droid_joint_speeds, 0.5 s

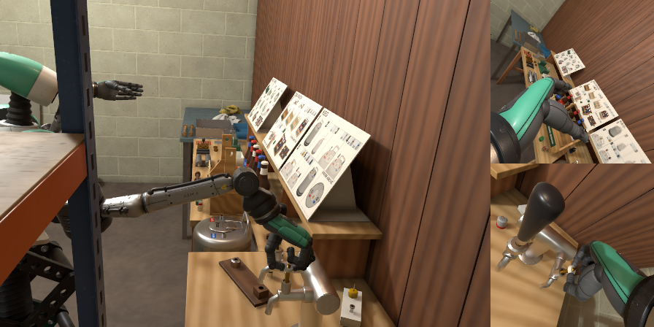R joints 105 94 -79 62 71 -68 2, 382 -790 1029, -10 -13 -99, 79 -61 0, 7, tips 18 30 106, 18 59 107, 6 44 68, -10 42 60, -21 41 54. L joints 62 49 -17 144 32 -87 134, 474 146 1277, 72 -69 -8, -69 -72 2, 96, tips 15 12 123, 21 -106 124, 4 -106 125, -13 -107 122, -28 -104 102. Torso joints 224. Base. Camera -160 -1253 1494, 62 72 -31, 77 -64 6

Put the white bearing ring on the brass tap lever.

[-0.01, 0.01, -0.03, -0.16, 0.33, 0.07, -0.09, 0.96, 0.000, 0.000, 0.000, 0.000, 0.000, 0.000, 0.000, 0.000, 0.000, 0.000, 0.000, 0.000, 0.000, 0.000, 0.000, 0.00, 0.00, 0.00, 0.00, 0.00, 0.00, 0.00, 0.00, 0.000, 0.000, 0.000, 0.000, 0.000, 0.000, 0.000, 0.000, 0.000, 0.000, 0.000, 0.000, 0.000, 0.000, 0.000, 0.000, 0.000, 0.000, 0.000]
